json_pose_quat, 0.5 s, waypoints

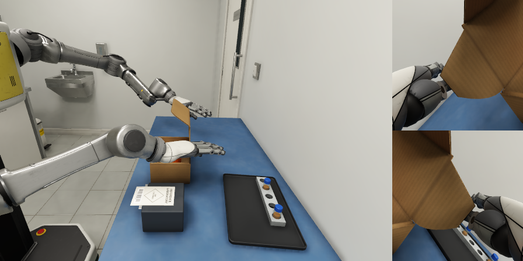R 774 -196 116, 33 17 -93, 82 43 37, 39, tips 30 105 101, 29 155 104, 5 166 110, -19 157 105. L 775 196 116, 33 -17 -93, -82 43 -37, 40, tips 30 -105 101, 29 -155 105, 4 -166 110, -19 -156 105. Base. Camera 750 -716 480, 6 91 -40, 100 -5 4
{"right": {"position": [0.774, -0.196, 0.116], "rotation": [0.097, 0.511, 0.839, 0.163], "gripper": 0.039, "thumb": [0.030, 0.105, 0.101], "index": [0.029, 0.155, 0.104], "middle": [0.005, 0.166, 0.110], "ring": [-0.019, 0.157, 0.105]}, "left": {"position": [0.775, 0.196, 0.116], "rotation": [0.098, -0.507, 0.841, -0.161], "gripper": 0.040, "thumb": [0.030, -0.105, 0.101], "index": [0.029, -0.155, 0.105], "middle": [0.004, -0.166, 0.110], "ring": [-0.019, -0.156, 0.105]}, "base": [0.000, 0.000, 0.000]}

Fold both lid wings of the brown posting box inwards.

{"right": {"position": [0.735, -0.179, 0.115], "rotation": [0.116, 0.593, 0.782, 0.152], "gripper": 0.040}, "left": {"position": [0.748, 0.187, 0.116], "rotation": [0.108, -0.560, 0.807, -0.156], "thumb": [0.031, -0.105, 0.101], "index": [0.029, -0.155, 0.104], "ring": [-0.019, -0.157, 0.105]}}
